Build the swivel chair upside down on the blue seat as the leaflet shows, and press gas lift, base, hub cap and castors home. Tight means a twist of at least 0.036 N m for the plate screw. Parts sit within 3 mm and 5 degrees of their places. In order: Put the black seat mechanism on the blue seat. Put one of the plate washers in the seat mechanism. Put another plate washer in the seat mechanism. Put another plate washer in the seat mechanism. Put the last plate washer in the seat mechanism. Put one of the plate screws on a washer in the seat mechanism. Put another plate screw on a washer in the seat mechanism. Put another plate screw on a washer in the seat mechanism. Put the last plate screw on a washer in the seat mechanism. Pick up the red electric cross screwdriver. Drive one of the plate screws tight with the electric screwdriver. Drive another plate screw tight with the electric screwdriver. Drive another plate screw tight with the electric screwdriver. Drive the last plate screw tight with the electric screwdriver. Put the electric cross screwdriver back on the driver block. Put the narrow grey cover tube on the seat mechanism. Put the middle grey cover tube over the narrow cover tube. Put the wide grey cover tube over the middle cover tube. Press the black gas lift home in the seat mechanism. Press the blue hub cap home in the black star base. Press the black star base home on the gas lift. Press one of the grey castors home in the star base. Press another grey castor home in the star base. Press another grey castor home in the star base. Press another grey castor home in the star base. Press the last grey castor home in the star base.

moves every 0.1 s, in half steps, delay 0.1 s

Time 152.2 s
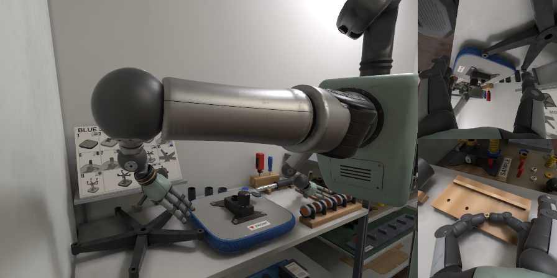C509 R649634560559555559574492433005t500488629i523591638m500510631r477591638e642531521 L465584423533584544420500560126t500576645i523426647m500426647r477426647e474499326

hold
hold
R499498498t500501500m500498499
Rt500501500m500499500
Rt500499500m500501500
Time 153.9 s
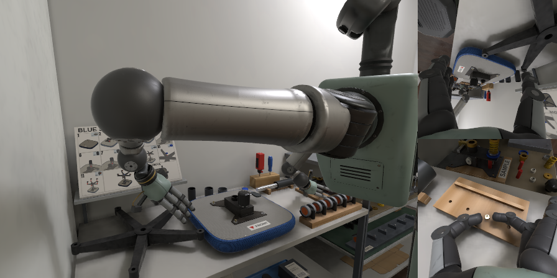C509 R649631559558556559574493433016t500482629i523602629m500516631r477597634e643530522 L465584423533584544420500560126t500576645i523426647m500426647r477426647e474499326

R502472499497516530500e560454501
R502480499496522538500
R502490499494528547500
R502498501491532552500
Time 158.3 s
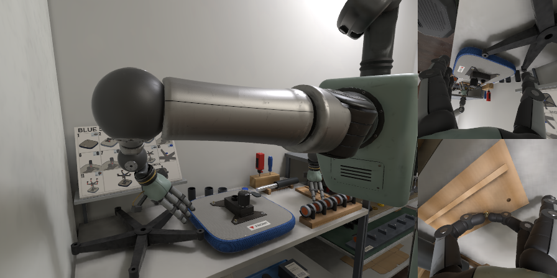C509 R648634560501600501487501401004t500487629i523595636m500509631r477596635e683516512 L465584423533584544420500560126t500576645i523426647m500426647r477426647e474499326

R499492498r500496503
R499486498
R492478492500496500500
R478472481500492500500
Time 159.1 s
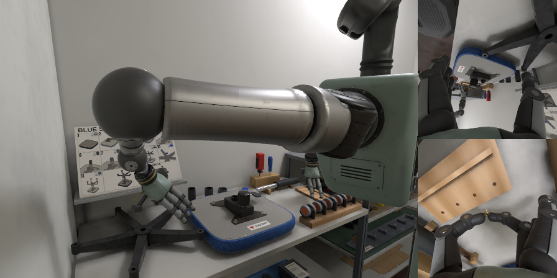C509 R640626552500600500498500400004t500487629i523592638m500509631r477592638e686514511 L465584423533584544420500560126t500576645i523426647m500426647r477426647e474499326

R413466428500470500500
R410468426500470500500
R412474426498472501500
R412478426498472501500
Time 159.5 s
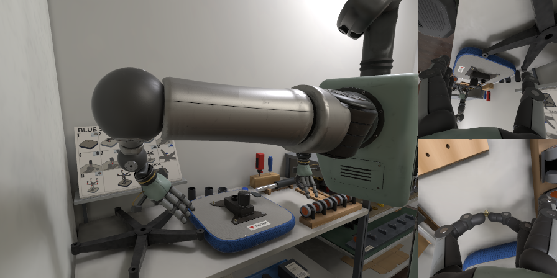C509 R621618537501600501519500402004t500487629i523592638m500509631r477592638e681512513 L465584423533584544420500560126t500576645i523426647m500426647r477426647e474499326

R410480424498470501500e430492533
R410482424500470500500
R410486426500470500500
R410492424498470501500
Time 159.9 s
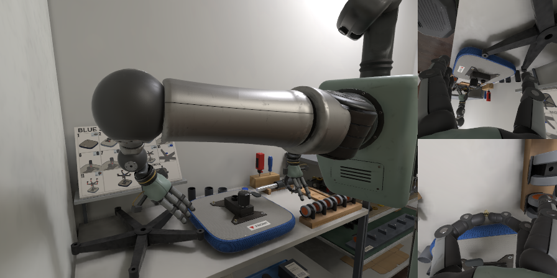C509 R601614521501600500540500409004t500487629i523592638m500509631r477592638e667511520 L465584423533584544420500560126t500576645i523426647m500426647r477426647e474500326

R410496426498472501500
R410498424498472501500e386502513
R410502424501470502500e384502506
R410508424501470502500e379504497
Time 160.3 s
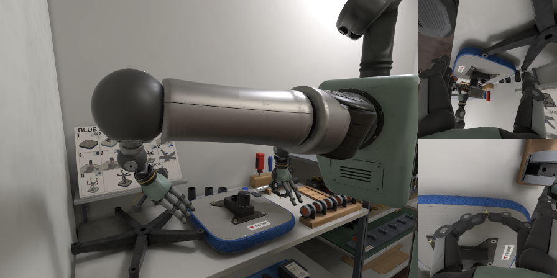C509 R581613504501600500560499420004t500487629i523592638m500509631r477592638e644511524 L465584423533584544420500560126t500576645i523426647m500426647r477426647e474500326

R417512429498472501500
R428514438498476501500
R444512451501480502500
R463508468501488502500
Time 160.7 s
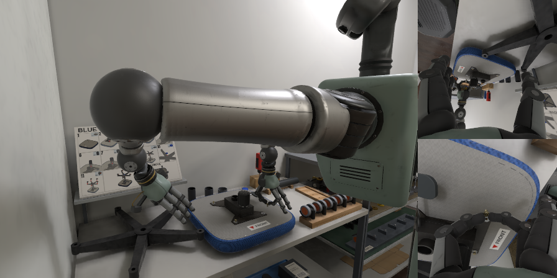C509 R562616489501600500575499434004t500487629i523592638m500509631r477592638e619513522 L465584422533584544420500560126t500576645i523426647m500426647r477426647e474499326

R481504484501494502500
hold
R502498499
R502498499498500501500
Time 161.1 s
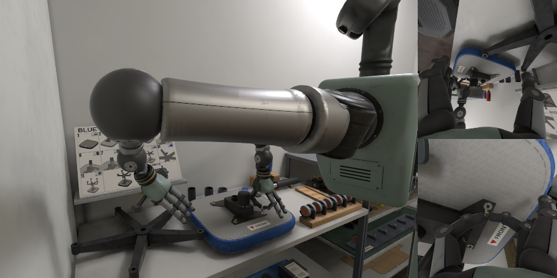C509 R557617484500600500579500439004t500487629i523592638m500509631r477592638e612515520 L465584422533584544420500560126t500576645i523426647m500426647r477426647e474499326

R502498499
hold
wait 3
R504500501
hold
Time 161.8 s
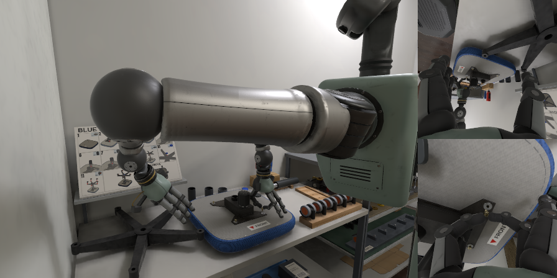C509 R557617484500600500579500439004t500487629i523592638m500509631r477592638e613515520 L465584422533584544420500560126t500576645i523426647m500426647r477426647e474499326

hold
R502498499
hold
R502502499
R504504499
R506508498
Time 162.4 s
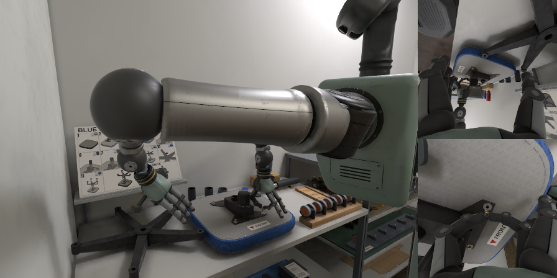C509 R557617484500600500579500439004t500487629i523592638m500509631r477592638e613515520 L465584422533584544420500560126t500576645i523426647m500426647r477426647e474499326

R506508498
R504506501
R504504501
R502504499
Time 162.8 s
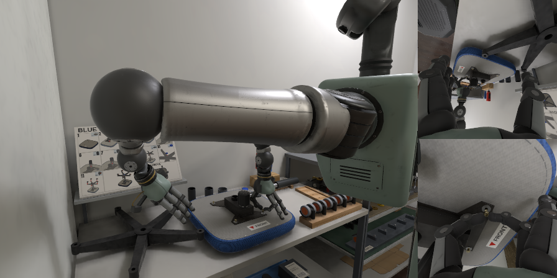C509 R558619484500600499579500439004t500487629i523592638m500509631r477592638e613516520 L465584422533584544420500560126t500576645i523426647m500426647r477426647e474499326

R502504499
R502504499
hold
hold
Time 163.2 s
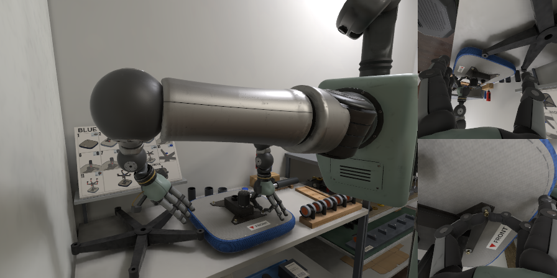C509 R558620484500600500579500439004t500487629i523592638m500509631r477592638e613517520 L465584422533584544420500560126t500576645i523426647m500426647r477426647e474499326

R502500499
R499500498
hold
hold
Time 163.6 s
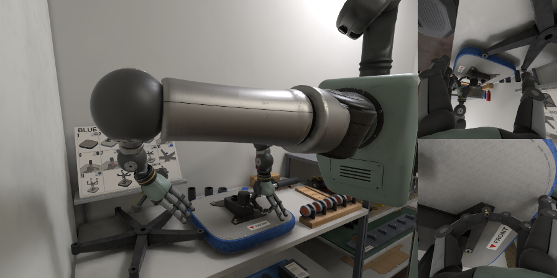C509 R557621484500600500579500439004t500487629i523592638m500509631r477592638e613517520 L465584422533584544420500560126t500576645i523426647m500426647r477426647e474499326

R500498500
hold
R502498499
hold
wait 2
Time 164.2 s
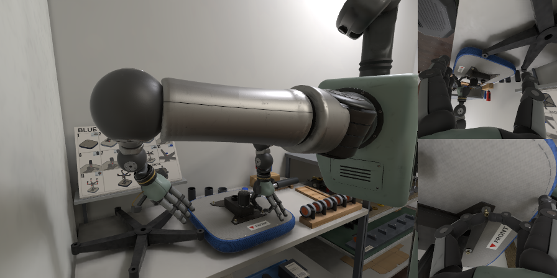C509 R557620484500600500579500439004t500487629i523592638m500509631r477592638e612517520 L465584422533584544420500560126t500576645i523426647m500426647r477426647e474499326

hold
R502500501
R504502501
R504502499
R502502499
R502502499
R502502499
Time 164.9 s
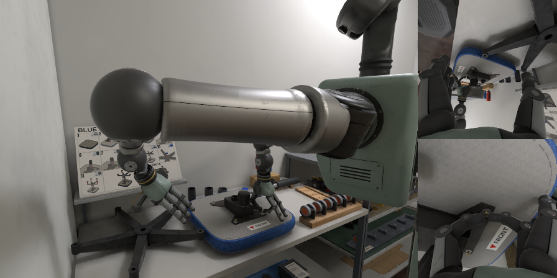C509 R557621484500600500579500439004t500487630i523592638m500509631r477592638e612517520 L465584422533584544420500560126t500576645i523426647m500426647r477426647e474499326

hold
R501502498
hold
R502502499
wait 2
Rt500501499m500498499
Rt500500501m500499500
Rt500499500m500501500
hold
Rt500498500m500502500
Rt500498500m500502500
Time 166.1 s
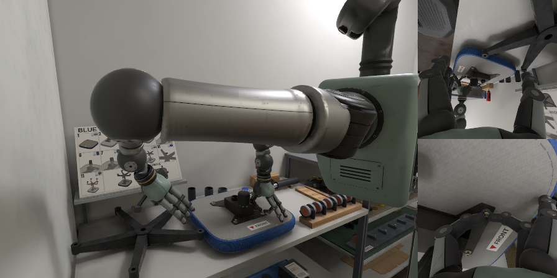C509 R557622484500600500579500439005t500486629i523592638m500509631r477592638e612517519 L465584422533584544420500560126t500576645i523426647m500426647r477426647e474499326

Rt500494500m500506500r500501500
Ri500506496m500506500r500506496
R502498499t500497500i500508494r500508494
Rt500500499i500508494
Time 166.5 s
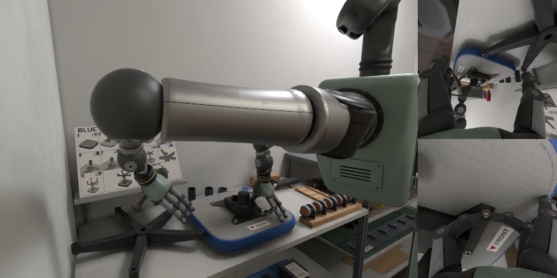C509 R557622484500600500579500439014t500482629i523593637m500514631r477594637e612518519 L465584422533584544420500560126t500576645i523426647m500426647r477426647e474499326

Rt500501500i500505496r500505496
Rt500501500r500504496
R502496499
R502492499r500503497
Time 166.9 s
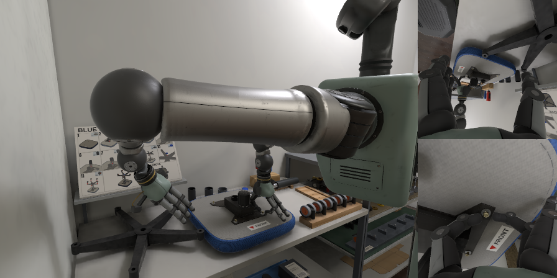C509 R557622484500600500579500439016t500482629i523601631m500516631r477600631e612518519 L465584422533584544420500560126t500576645i523426647m500426647r477426647e474499326

R502484501i500501499
R502472501
R502458499
R502444499r500504496e499458502
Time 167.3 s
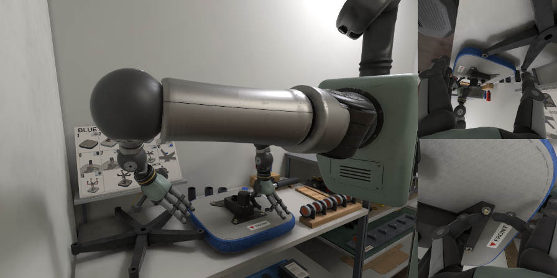C509 R557618484500600500579500439016t500482629i523602630m500516631r477600632e613516520 L465584422533584544420500560126t500576645i523426647m500426647r477426647e474499326

R502434499e498436501
R502432499e499440498
R502434499e501446496
R504444501e503446495
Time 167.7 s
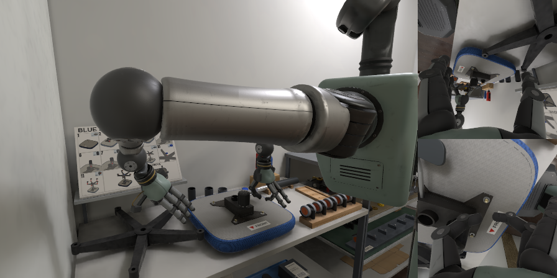C509 R557605484500600500579500439016t500482629i523602629m500516631r477600632e614504520 L465584422533584544420500560126t500576645i523426647m500426647r477426647e474499326

R502454501e500452494
R502470499
R502484499
hold
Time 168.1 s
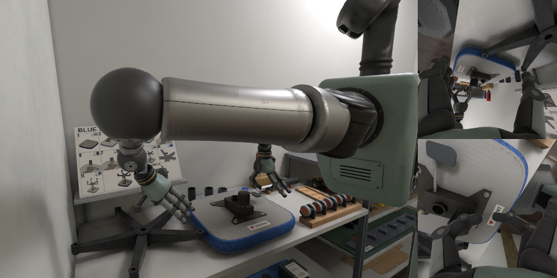C509 R557595484500600500579500439016t500482629i523602629m500516631r477600632e614494519 L465584422533584544420500560126t500576645i523426647m500426647r477426647e474499326

hold
hold
Rt500498503i500499501m500502502
Rt500486512i500492506m500514511
Rt500468518i500482512m500535517
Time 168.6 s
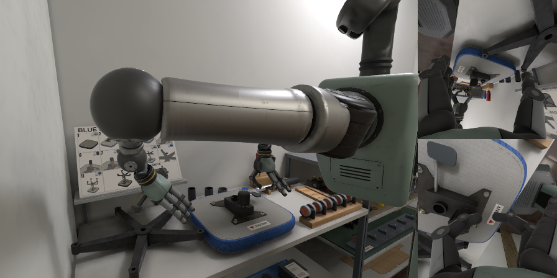C509 R557594484500600499579500439019t500481631i523602630m500517632r477600632e615494519 L465584422533584544420500560126t500576645i523426647m500426647r477426647e474499326

Rt500453514i500476515m500547513r500503498
Rt500457506i500479511m500542504
Rt500469499r500503497
Rm500512498r500501499
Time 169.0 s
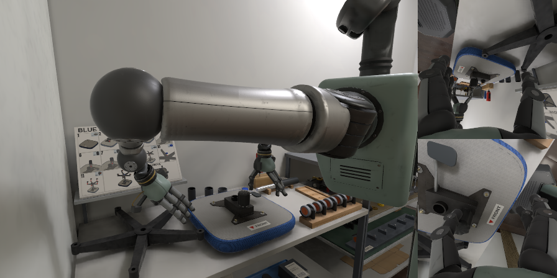C509 R557594484500600499579500439113t500436648i523578645m500566648r477602630e615494519 L465584422533584544420500560126t500576645i523426647m500426647r477426647e474499326

Rt500493498i500498501m500505499
hold
R504496507502504499500t500502499i500495500m500496500
R507492519502510501500t500506499i500492500m500492500
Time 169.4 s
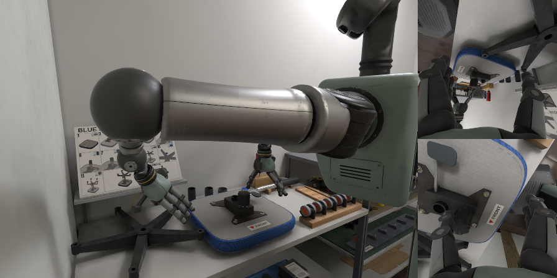C509 R557594484500600500579500439126t500425646i523574646m500574646r477602629e615494519 L465584422533584544420500560126t500576645i523426647m500426647r477426647e474499326

R510486539502520501500t500509499i500490500m500489500e523480502
R517478564505534503500t500510499i500490500m500489500e535468501
R521472588507546504500t500509500i500490500m500489500e553478507
R525468605508556506500t500508500i500489500m500489500e564488508
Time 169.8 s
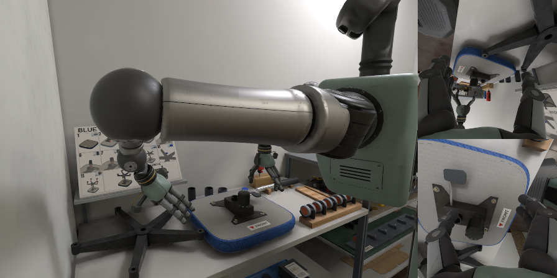C509 R559591495499600503565503424107t500436645i523561647m500560647r477602629e620490520 L465584422533584544420500560126t500576645i523426647m500426647r477426647e474499326

R527470613508560506500t500507500i500489500m500489500e562494507
R528470617508560508500t500507500i500488500m500489500e557498504
R527472617509562510500t500507500i500488500m500489500e552502503
R526474615509560510500t500508500i500495500m500495500e542504501
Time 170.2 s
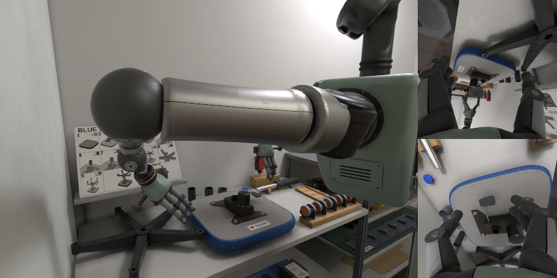C509 R565584520496599510525510404086t500444645i523548647m500547647r477602629e635488521 L465584423533584544420500560126t500576645i523426647m500426647r477426647e474499326

R528476615507560511500t500509500i500495500m500495500e535504501
R527478617507560513500t500509500e529506501
R527480617508558514500t500501500e521508501
R527482617506560515500t500510499i500489499m500489499r500496503e515508500
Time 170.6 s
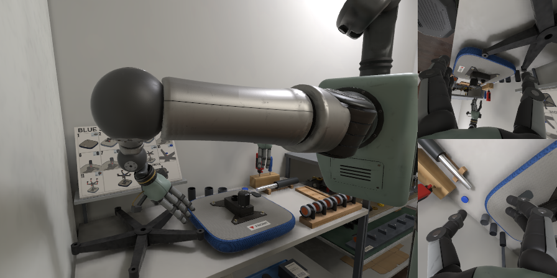C509 R570579546493598516479515403072t500452645i523542647m500541647r477602629e644489522 L465584423533584544420500560126t500576645i523426647m500426647r477426647e474499326

R527484617506560515500t500500499i500499500m500499500r500500499
R527486617506560517500t500503499m500502500r500501499
R526486615505558517500t500502500
R527490617505558519500
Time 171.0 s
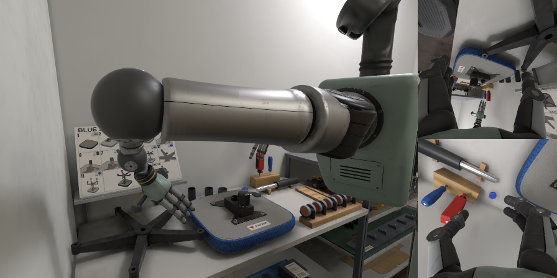C509 R576576573490597523436512424066t500455645i523539647m500539647r477602629e646491522 L465584423533584544420500560126t500576645i523426647m500426647r477426647e474499326

R525492611505554519500
R521496598505548517500t500501500i500501500
R515496573504536514500
R511498549503524510500
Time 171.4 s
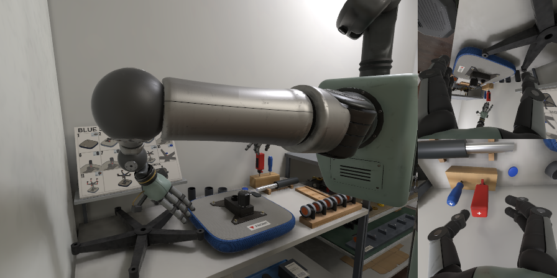C509 R581575596488595529411503455066t500457645i523540647m500541647r477603629e642495523 L465584423533584544420500560126t500576645i523426647m500426647r477426647e474499326

R507498525502512506500
R502498508502504501500
hold
hold
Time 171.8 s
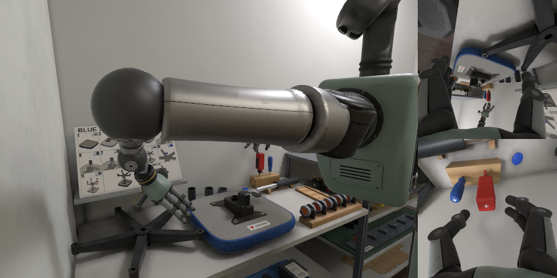C509 R581575602487594531407500462066t500457645i523541647m500541647r477603629e638497523 L465584423533584544420500560126t500576645i523426647m500426647r477426647e474499326

R501498498
hold
hold
R501498496
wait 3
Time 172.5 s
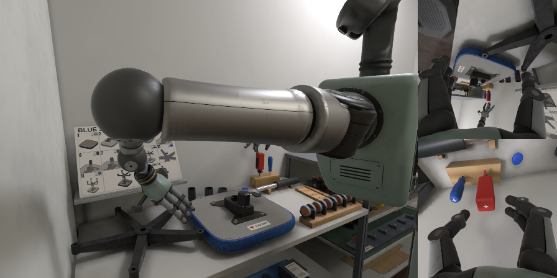C509 R581575601487594532407500462066t500457645i523541647m500541647r477603629e639497523 L465584423533584544420500560126t500576645i523426647m500426647r477426647e474499326

R499506504
R495518514
R493532520
R495542522501502502500
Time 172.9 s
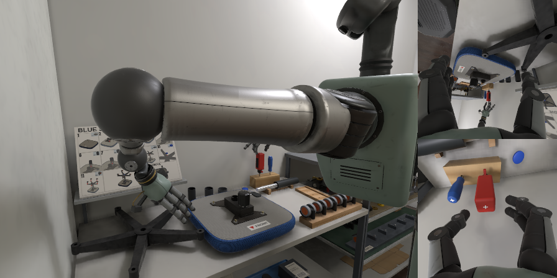C509 R580578604487594531407500462066t500457645i523541647m500541647r477603629e636498523 L465584423533584544420500560126t500576645i523426647m500426647r477426647e474499326

R497546513
R501546504
R501546498
R501544498
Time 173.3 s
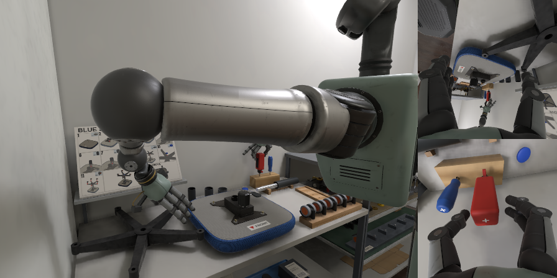C509 R580588607487594532407500463066t500457645i523541647m500541647r477603629e631504524 L465584423533584544420500560126t500576645i523426647m500426647r477426647e474499326

R501536498
R501524498
R503510497
hold
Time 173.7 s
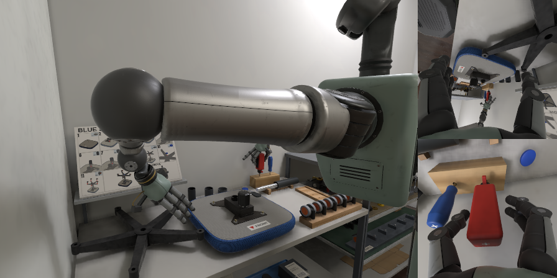C509 R580596606487594532407500463066t500457645i523541647m500541647r477603629e630508524 L465584423533584544420500560126t500576645i523426647m500426647r477426647e474499326

R501498498
hold
Rt500502500i500498500m500498500
Rt500505500i500495500m500495500
hold
Rt500505500i500495500m500495500
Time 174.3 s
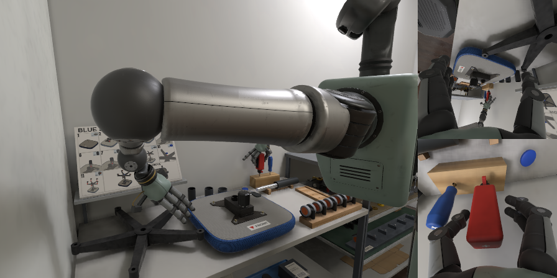C509 R580596606487594532407500463063t500459645i523539647m500539647r477603629e630509524 L465584423533584544420500560126t500576645i523426647m500426647r477426647e474499326

Rt500505500i500495500m500495500
Rt500505500i500495500m500495500
Rt500505500i500495500m500495500
Rt500505500i500495500m500495500
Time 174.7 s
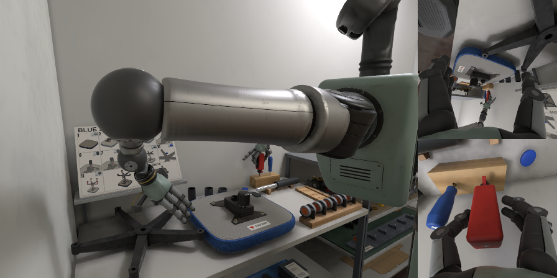C509 R580596606487594532407500463052t500464645i523533647m500533647r477603629e630509524 L465584423533584544420500560126t500576645i523426647m500426647r477426647e474499326

Rt500505500i500495500m500495500
Rt500505500i500495500m500495500
Rt500505500i500495500m500495500
Rt500505500i500495500m500495500
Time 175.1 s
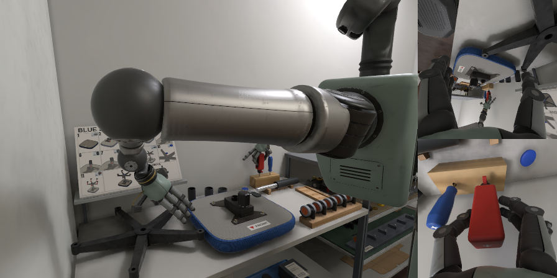C509 R580596606487594532407500463041t500469645i523528647m500528647r477603629e630509524 L465584423533584544420500560126t500576645i523426647m500426647r477426647e474499326

Rt500505499i500496499m500496499
Rt500517494i500488496m500487496r500495504
Rt500528489i500479493m500479493r500494505
Rt500531487i500477492m500476491r500494505
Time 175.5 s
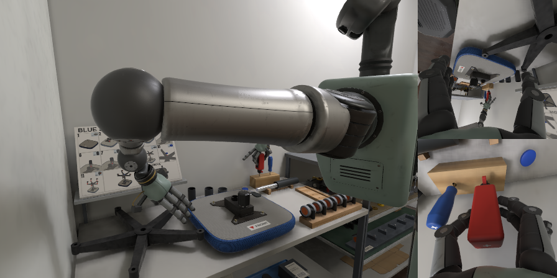C509 R580596606487594532407499463037t500471645i523525646m500526647r477602630e630509524 L465584423533584544420500560126t500576645i523426647m500426647r477426647e474499326

Ri500477492m500475491r500494505
Ri500477492r500494505
Rr500493505
Rr500493504
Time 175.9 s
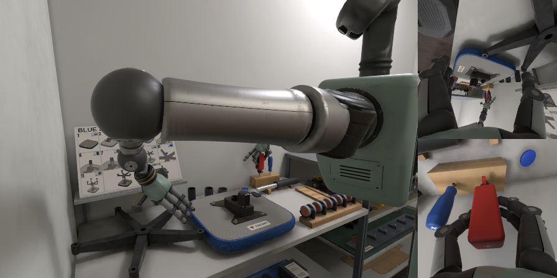C509 R580596606487594532407499463036t500472644i523525646m500526646r477594636e630509524 L465584423533584544420500560126t500576645i523426647m500426647r477426647e474499326

Rr500493504
Rr500493504
R501488498r500493504
R501480498r500493504
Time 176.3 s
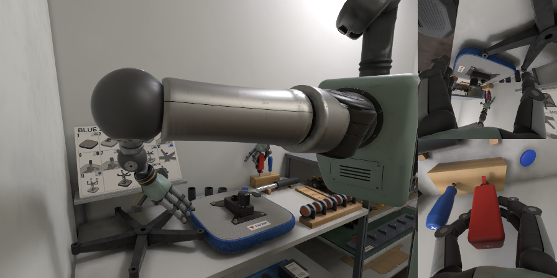C509 R580596606487594532407499463036t500472644i523525646m500526646r477586641e630509524 L465584423533584544420500560126t500576645i523426647m500426647r477426647e474499326

R501462498
R503448497
R503434495
R500430494
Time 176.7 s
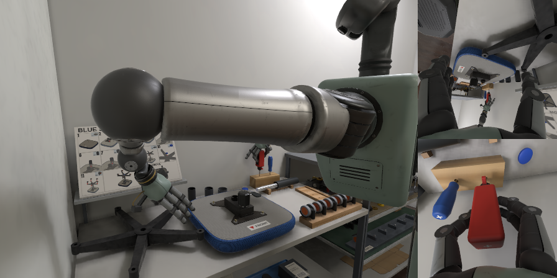C509 R580589607486594532407499463036t500472644i523525646m500526646r477579645e631505524 L465584423533584544420500560126t500576645i523426647m500426647r477426647e474499326

R492426486
R484426471e501458496
R472426447e511456495
R460428428e511460495
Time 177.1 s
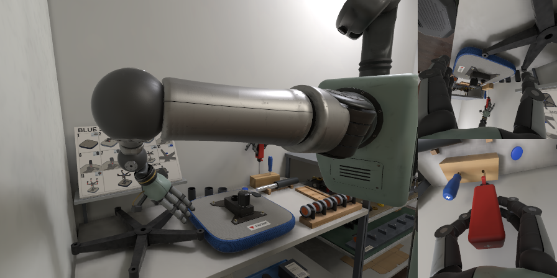C509 R578574604487594532407499463036t500472644i523525646m500526646r477579645e634497523 L465584423533584544420500560126t500576645i523426647m500426647r477426647e474499326

R450436412e507466494
R444444403e496458491
R440458398e484450488
R439470394e474458488
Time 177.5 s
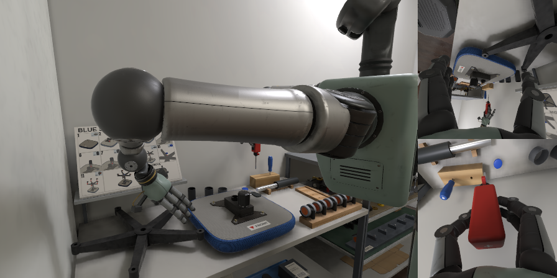C509 R567561586487594532407499463036t500472644i523525646m500526646r477579645e638488522 L465584423533584544420500560126t500576645i523426647m500426647r477426647e474499326

R436482391e463460487
R439496392498500499500e457468486
R439508392e450484490
R439520394e443482486
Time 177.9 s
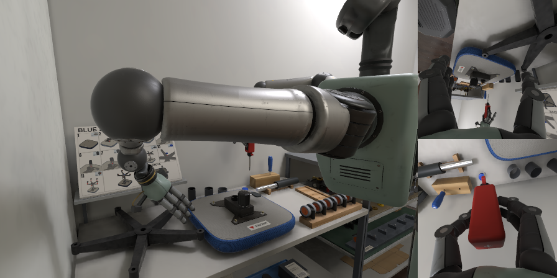C509 R553557562487594532407500463035t500472644i523525646m500526646r477579645e632479519 L465584423533584544420500560126t500576645i523426647m500426647r477426647e474499326

R440534398e438488485
R444542403e435504488
R453548417e438516491
R464544435e448518493
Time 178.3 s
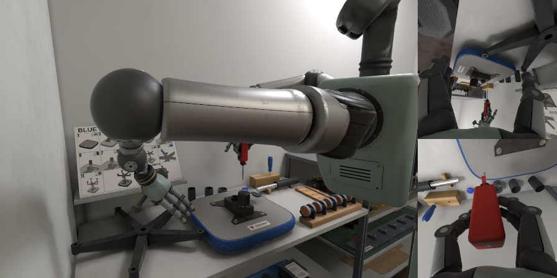C509 R540565540488594531407500463035t500472644i523525646m500526646r477579645e620477516 L465584422533584544420500560126t500576645i523426647m500426647r477426647e474499326

R479532458
R490518478
R498506492
hold
